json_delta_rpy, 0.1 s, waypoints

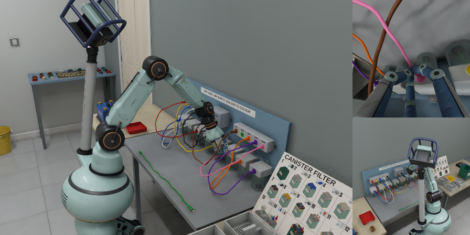R 507 -149 112, 25 -34 -90, 88 47 7, 0, tips 0 1 145, 10 5 146, -8 2 148. Base. Camera -396 -1257 871, 46 81 -37, 87 -49 0

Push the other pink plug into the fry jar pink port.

{"arm": {"position": {"x": 15.3, "y": -0.2, "z": 1.7}, "rotation": {"roll": 0.1, "pitch": -0.4, "yaw": -0.4}, "grip": 0.44, "thumb": {"thumb_x": 0.0, "thumb_y": 35.0, "thumb_z": -32.2}, "index": {"index_x": -40.1, "index_y": -23.3, "index_z": -46.9}, "middle": {"middle_x": 46.1, "middle_y": -23.5, "middle_z": -57.0}}, "base": {"forward": 0.3, "left": -0.1, "turn_left": 0.0}}
